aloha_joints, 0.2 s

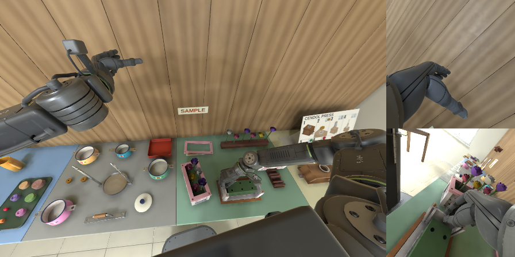R joints 65 67 -120 106 125 -27 -80, 296 -226 87, -18 8 -98, 15 99 5, 0, tips 13 33 105, 20 45 106, 5 45 106, -8 33 49, -17 32 47. L joints 89 45 -73 132 15 -78 166, 539 62 621, 67 -74 -4, -74 -67 1, 81, tips 13 10 103, 18 -89 104, 3 -90 105, -11 -90 102, -24 -88 86. Torso joints 884. Base. Camera 130 -20 753, 65 -16 -74, -25 -97 0
[1.551, 0.792, -1.271, 2.304, 0.263, -1.356, 2.892, 1.00, 0.013, 0.010, 0.103, 0.018, -0.089, 0.104, 0.003, -0.090, 0.105, -0.011, -0.090, 0.102, -0.024, -0.088, 0.086, 1.136, 1.173, -2.088, 1.856, 2.189, -0.464, -1.403, 0.00, 0.013, 0.033, 0.105, 0.020, 0.045, 0.106, 0.005, 0.045, 0.106, -0.008, 0.033, 0.049, -0.017, 0.032, 0.047, 0.884, 0.000, 0.000, 0.000]

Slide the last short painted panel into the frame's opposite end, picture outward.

[1.551, 0.792, -1.271, 2.304, 0.263, -1.356, 2.892, 1.00, 0.013, 0.010, 0.103, 0.018, -0.089, 0.104, 0.003, -0.090, 0.105, -0.011, -0.090, 0.102, -0.024, -0.088, 0.086, 1.136, 1.174, -2.089, 1.857, 2.188, -0.465, -1.403, 0.00, 0.013, 0.035, 0.104, 0.020, 0.044, 0.105, 0.005, 0.044, 0.105, -0.008, 0.034, 0.049, -0.016, 0.032, 0.047, 0.884, 0.000, 0.000, 0.000]
